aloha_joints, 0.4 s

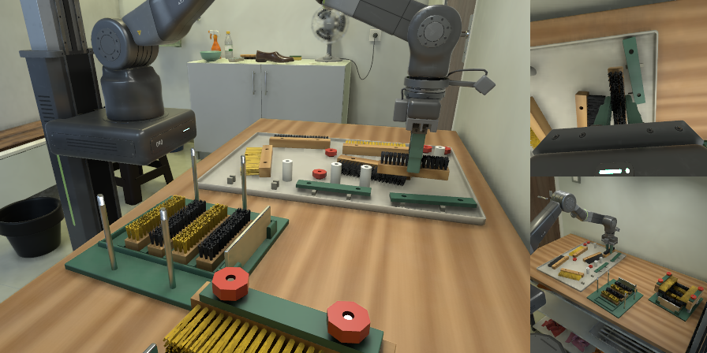R joints 5 68 45 0 68 -3, 749 -121 68, 0 0 -100, -2 -100 0, 23. Torso joints 435. Base. Camera 693 -799 301, -30 88 -38, 95 32 -1
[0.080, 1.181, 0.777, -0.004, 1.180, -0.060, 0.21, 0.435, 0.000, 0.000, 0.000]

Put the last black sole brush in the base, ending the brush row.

[0.136, 1.042, 0.952, 0.002, 1.149, 0.080, 0.12, 0.434, 0.000, 0.000, 0.000]
